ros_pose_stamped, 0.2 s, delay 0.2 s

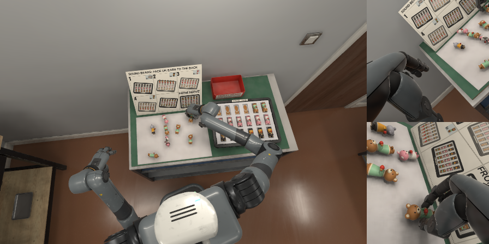R 558 -249 920, 0 1 -100, 84 54 1, 5, tips 16 32 123, 25 63 124, 6 44 71, -13 40 63. L 419 249 1111, 0 -1 -100, -89 45 0, 96, tips 17 13 122, 29 -106 123, 6 -107 125, -18 -107 121. Base. Camera 129 -19 2093, 33 -13 -93, -39 -92 -1
right_pose: {position: {x: 0.5581, y: -0.2493, z: 0.9198}, orientation: {x: -0.481, y: -0.877, z: -0.004, w: 0.002}}
right_gripper: {position: 0.0047}
right_thumb: {thumb_x: 0.0160, thumb_y: 0.0321, thumb_z: 0.1231}
right_index: {index_x: 0.0250, index_y: 0.0630, index_z: 0.1244}
right_middle: {middle_x: 0.0056, middle_y: 0.0437, middle_z: 0.0712}
right_ring: {ring_x: -0.0132, ring_y: 0.0405, ring_z: 0.0628}
left_pose: {position: {x: 0.4195, y: 0.2490, z: 1.1112}, orientation: {x: 0.526, y: -0.850, z: 0.002, w: 0.002}}
left_gripper: {position: 0.0960}
left_thumb: {thumb_x: 0.0169, thumb_y: 0.0127, thumb_z: 0.1219}
left_index: {index_x: 0.0291, index_y: -0.1060, index_z: 0.1235}
left_middle: {middle_x: 0.0056, middle_y: -0.1069, middle_z: 0.1246}
left_ring: {ring_x: -0.0180, ring_y: -0.1070, ring_z: 0.1210}
base: {forward: 0.0000, left: 0.0000, turn_left: 0.000}

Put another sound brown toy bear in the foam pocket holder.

right_pose: {position: {x: 0.5477, y: -0.2918, z: 0.9768}, orientation: {x: -0.463, y: -0.886, z: -0.002, w: 0.001}}
right_gripper: {position: 0.0000}
right_thumb: {thumb_x: 0.0179, thumb_y: 0.0416, thumb_z: 0.1206}
right_index: {index_x: 0.0240, index_y: 0.0536, index_z: 0.1215}
right_middle: {middle_x: 0.0056, middle_y: 0.0438, middle_z: 0.0667}
right_ring: {ring_x: -0.0132, ring_y: 0.0410, ring_z: 0.0583}
left_pose: {position: {x: 0.4193, y: 0.2490, z: 1.1113}, orientation: {x: 0.526, y: -0.850, z: 0.002, w: 0.002}}
base: {forward: 0.0000, left: -0.0001, turn_left: 0.000}
